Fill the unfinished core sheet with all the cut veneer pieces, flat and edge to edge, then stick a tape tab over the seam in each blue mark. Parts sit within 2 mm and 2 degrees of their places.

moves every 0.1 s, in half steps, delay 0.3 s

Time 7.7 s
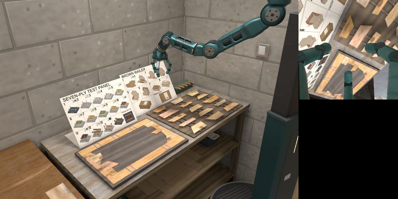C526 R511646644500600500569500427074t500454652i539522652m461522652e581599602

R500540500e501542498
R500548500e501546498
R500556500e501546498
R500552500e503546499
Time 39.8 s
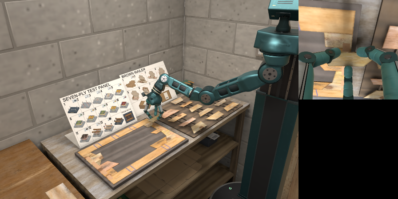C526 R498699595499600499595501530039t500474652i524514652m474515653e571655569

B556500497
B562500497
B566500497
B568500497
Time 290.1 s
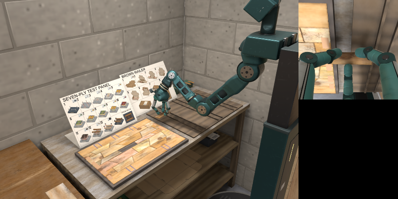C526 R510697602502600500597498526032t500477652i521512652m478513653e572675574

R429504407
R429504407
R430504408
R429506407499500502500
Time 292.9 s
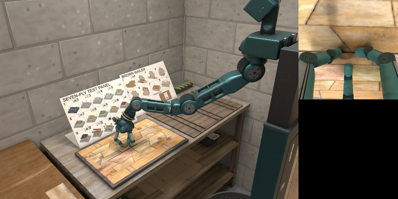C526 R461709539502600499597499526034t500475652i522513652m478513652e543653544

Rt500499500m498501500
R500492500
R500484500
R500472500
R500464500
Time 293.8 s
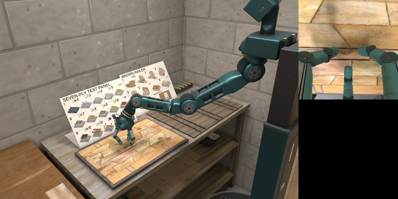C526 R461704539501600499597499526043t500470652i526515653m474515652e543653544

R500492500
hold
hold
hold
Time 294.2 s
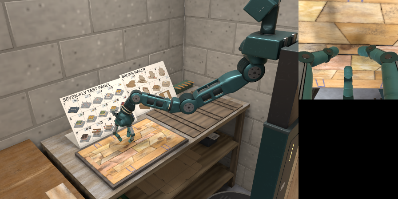C526 R461699539501600499597499526043t500470652i526515653m474515652e542652544

R503504499500496500500t500494500i505503499m495503500
R504510497497492501500t500490500i509505499m491505500
R508518497495484502500i508505500
R511524497495478502500
R513526497495478502500
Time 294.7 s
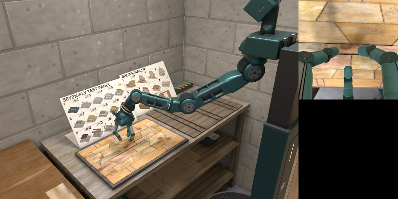C526 R461699538502600499596499528049t500467652i528516652m472516652e543653544

R511524497495478502500
R508518497496482503500
R508514497497488501500
R505512498497494501500
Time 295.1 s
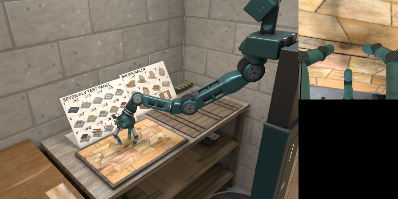C526 R463704537501600495591502542063t500460652i535520653m465520652e545656546

R500512500
R500512500
R500508500
R501504498
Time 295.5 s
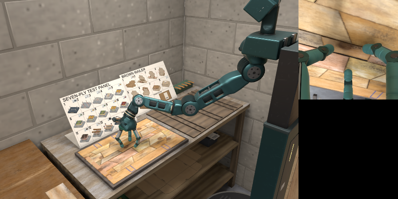C526 R465707537500600493587503549064t500460652i535520653m465520652e546657547

R502500496
R505500496
R505500496
hold
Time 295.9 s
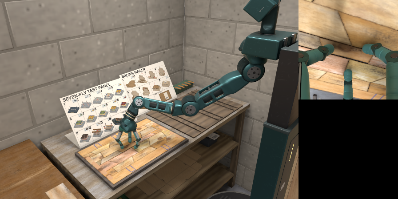C526 R465708537500600493587504549064t500460652i535520653m465520652e546657546

hold
R499492502
R499482502
R499472502
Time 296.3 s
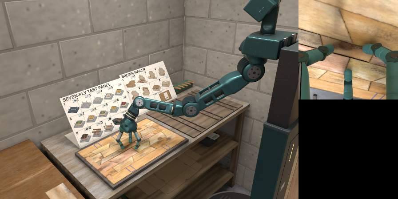C526 R465708536500600493587504549064t500460652i535520653m465520652e546658546

R500466500
R500464500
R500468500
R500478500
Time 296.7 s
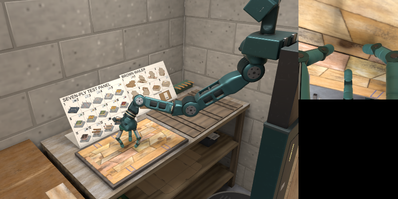C526 R465704536500600493587504549064t500460652i535520653m465520652e546657546

R500486500
R502494501
hold
R500500500
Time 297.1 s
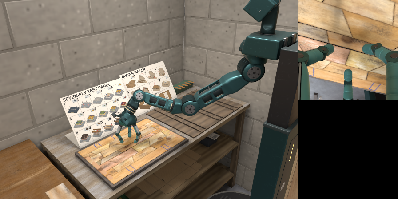C526 R465698536500600493587504549064t500460652i535520653m465520652e545656546

hold
hold
R496494512504500506500t500505500i495497500m505497500
R494490529508502515500t500511500i490494500m510494500
R488488554515502523500t500512500i489494500m510494500
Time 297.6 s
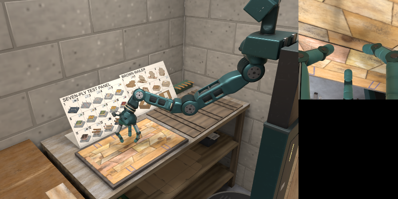C526 R465698536500600493587504549064t500460652i535520653m465520652e545656546

R484486579522502527500t500502500i498499500m501499500
R482482596529504526500t500502499i497498499m503498499
R485482604535504525500t500502500i497498500m502499500
R487480608536504523500t500504500m504498500
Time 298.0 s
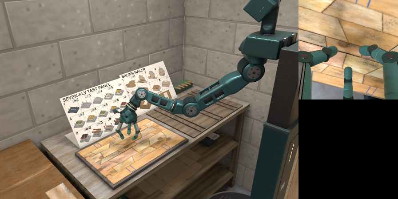C526 R463696545487599501587511548043t500471652i526515653m474515653e549661549

R492478608536504521500t500503500m504498500
R494476607538504517500t500501500i498499499m502499499
R499474607540506514500t500501500i499500500m501499500
R504468606541506512500i497499499m501499500
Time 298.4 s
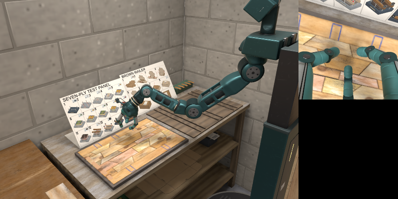C526 R459691568470592525586515549038t500473652i523513653m476514652e553665554

R510466604539506511500
R514464604540506509500i501500500
R518460601542506506500
R521458599543506504500
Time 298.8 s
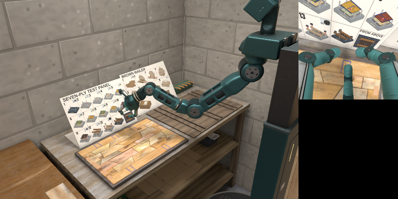C526 R459686589463579549586510550035t500474652i522513652m477513652e555667557

R525456596544506502500
R529454592545508500500
R535450590546508499500
R537448586547508495500
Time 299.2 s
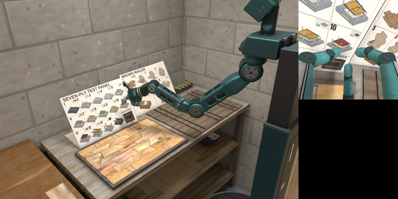C526 R463675615462555574588498547034t500474652i522513652m478513652e558669562

R539446583548508493500
R543444578549510492500
R548442574550510490500
R549438568549512487500
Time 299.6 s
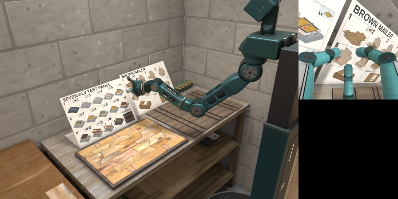C526 R469665633467531589590483540034t500474652i522513652m478513652e561670566

R550438564551512484500
R550438560553512480500
R551438553554514478500
R551438544553516475500
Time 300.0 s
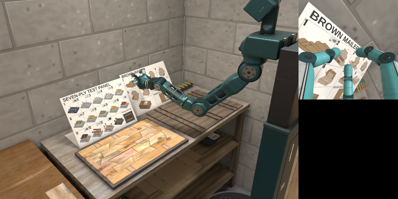C526 R479651649475499597591465523034t500474652i522513652m478513652e564671570

R550440539555516472500
R548444534554516469500
R546448528554518465500
R541452521553518462500
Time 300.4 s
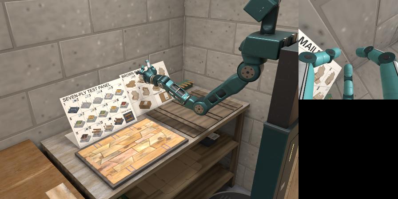C526 R492635662481460590583444492034t500474652i522513652m478513652e569672575

R537458516554520460500
R531466514552520459500
R526474511551520457500
R522484509549520453500
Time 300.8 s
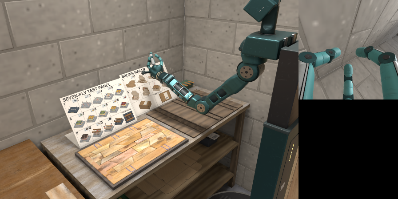C526 R501623667477432570562434457035t500474652i522513652m478513652e574673580

R520492510547522452500
R516500508547522452500
R512508508545520451500
R510520512542520449500
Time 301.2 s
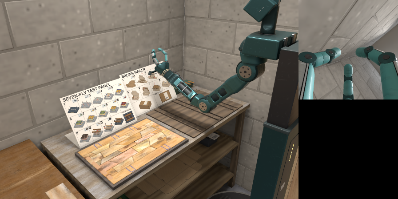C526 R506618668460421546532441426035t500474652i522513652m478513652e578674584

R510526516541520447500
R511534517541522447500
R514538521541522447500
R517544524541522447500
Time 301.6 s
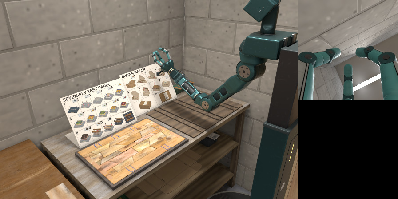C526 R507621670437428528500464407035t500474652i522513652m478513652e583674588

R522546527540522449500
R527548532537522449500
R530552533537522449500
R535552536539522450500
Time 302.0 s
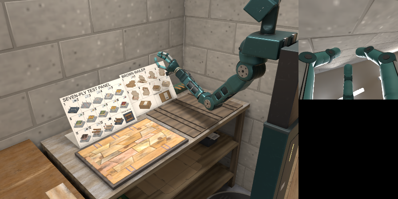C526 R510630675416450521476499403035t500474652i522513652m478513652e588674591

R538554540537522449500
R542558542535522448500
R543562540533520449500
R547562540533518449500
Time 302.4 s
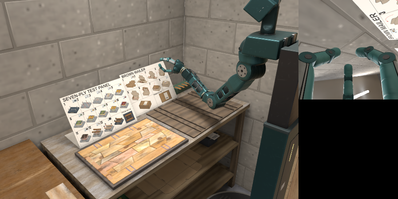C526 R517642682406478526468536413035t500474652i522513652m478513652e593674594

R551562540531516448500
R556564540529516448500
R558564541526514448500
R559564539526512448500
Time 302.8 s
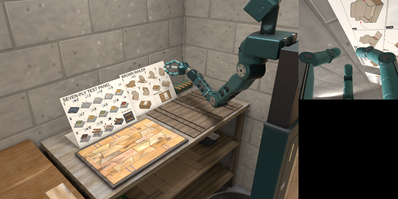C526 R527656692408506538476568430035t500474652i522513652m478513652e598673596

R562564536524510449500
R563566535522508448500
R564568533519506449500
R559568530516504452500
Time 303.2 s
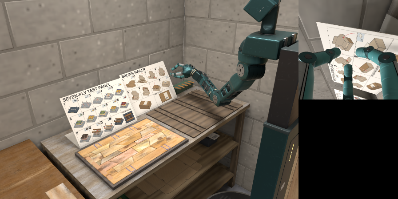C526 R540671700419531550501585448035t500474652i522513652m478513652e603672599

R548566525511502456500
R527554514504498471500
R510542507497498483500
R501522503
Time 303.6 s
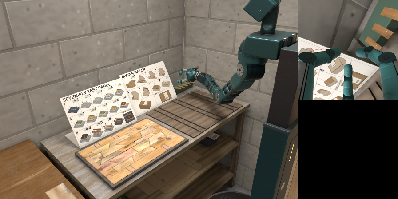C526 R553686708437550559531586459035t500474652i522513652m478513652e606670602

hold
hold
hold
R500504500
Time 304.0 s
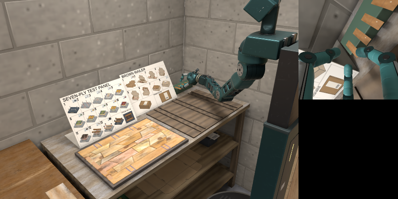C526 R556694709442557558540582460035t500474652i522513652m478513652e606669603

R500518500e501516503
R500534500e500534500
R500544500e500542500
R500538500e499540502
R500526500e500532500
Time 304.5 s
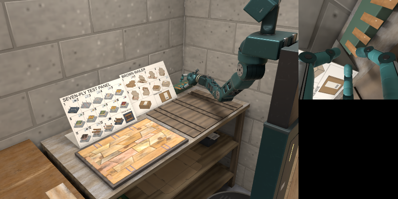C526 R556697709442557558540582459035t500474652i522513652m478513652e606672603

Re500518500
hold
hold
hold
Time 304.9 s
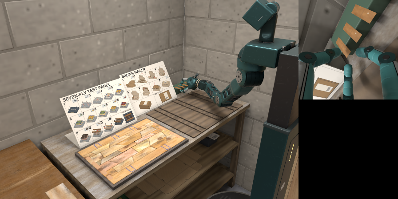C526 R556704709442557558540582459035t500474652i522513652m478513652e606679603

hold
R494506504500498500500
R488510510
R486510513500498500500
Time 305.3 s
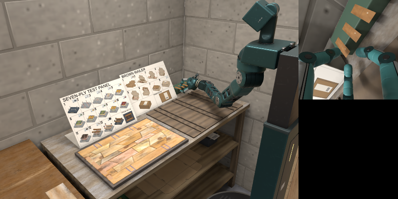C526 R556704709442557558540582459035t500474652i522513652m478513652e606679603

R486506515
R489504512
R492502507
hold
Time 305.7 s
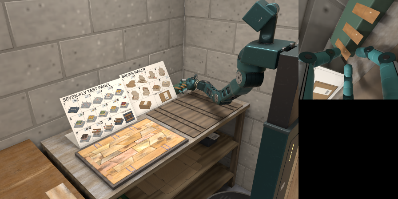C526 R553706711441557557541582460035t500474652i522513652m478513652e605675606

R497500501
hold
Rt500505500i496497500m504498500
Rt500510500i491495500m509495500
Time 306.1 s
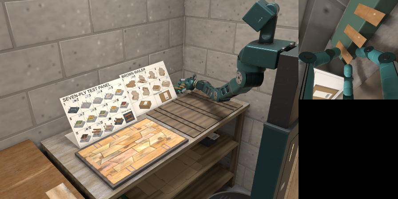C526 R552706713441557558541582460035t500474652i522513652m478513652e604672609

Rt500501500i498499500m502499500
Rt500501499i498499499m502499499
Rt500503500i497498500m503499500
Rt500504500
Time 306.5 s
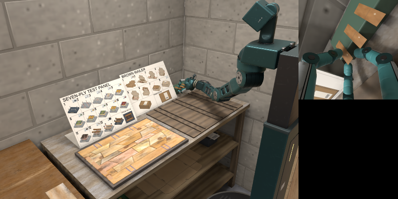C526 R552706713441557557541582460022t500481652i517510652m484510652e604672609

Rt500503501
Rt500501500
Rt500501500i498499499m502499499
Ri499499500m501500500
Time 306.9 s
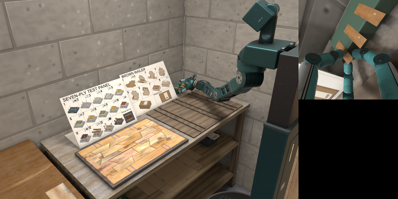C526 R552706713441557557541582460018t500483652i515509653m485509652e604672609

Rt500501499i498499499m502499499
hold
Rt500501500i500500501m500500501
Ri499499500m501500500
hold
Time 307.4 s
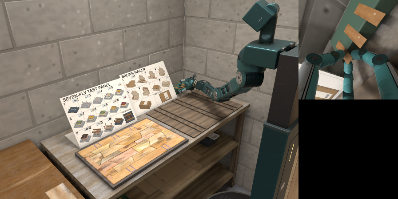C526 R552706713441557557541582460014t500484652i513507652m487507652e604672609

Ri501500500m500500501
R500498500i499499500m501499500
R500494500t500501500
R500494500t500504500i497498500m504498500
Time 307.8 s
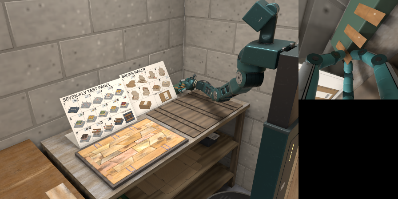C526 R552706713441557557541582460012t500485652i512507652m488507652e604672609

R500496500
Rt500502500i499500500m501500500
Rt500501500i498499499m502499499
Rt500501500i499500500m501500500
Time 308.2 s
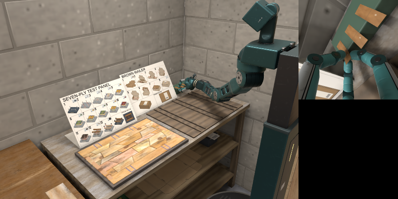C526 R552705713441557557541582460008t500487652i510506652m489506653e604672609

Ri498499499m502499499
Rm502499499
R500498500
R500494500
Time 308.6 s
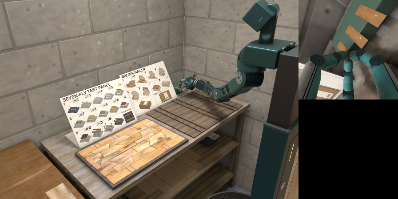C526 R552705713441557557541582460005t500489652i509505652m491505652e604672609

R501488498
R501480498
R500472500
R504464497
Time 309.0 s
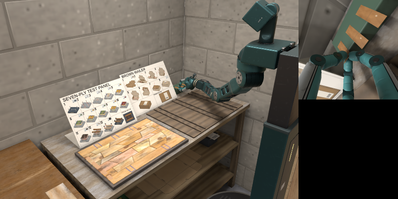C526 R552704713441557558541582460004t500488652i508505651m492505652e604672609

R511462488
R519464481
R523470478
R518480482
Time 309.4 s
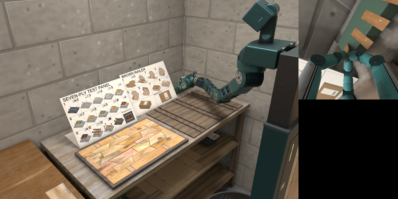C526 R552699712441557558541582460003t500488652i508505651m492504652e605674607

R510490489
R505496496
hold
hold
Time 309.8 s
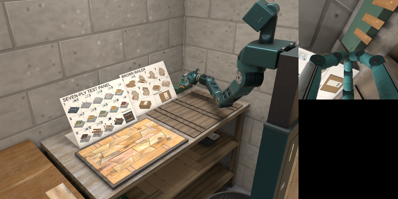C526 R557692708442557558541582460003t500488652i508505651m492504652e607679603

hold
R494486495506500501500
R483472489513500502500
R461456480518502505500
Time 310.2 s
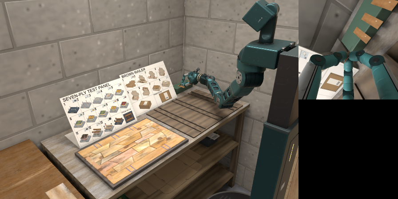C526 R557692708441557557541582460003t500488652i508505651m492504652e607680602

R439442475522502509500
R420436468523502512500
R413436464521502515500
R407440457519502516500
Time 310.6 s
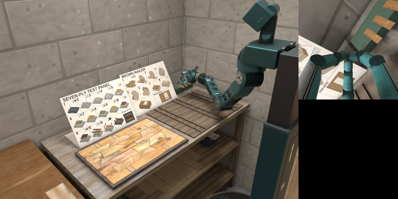C526 R549683704440547565537588470003t500489652i508505651m492504652e604683598

R407446453515504514500
R407450445512504515500
R409456437508504515500
R409464431503504515500
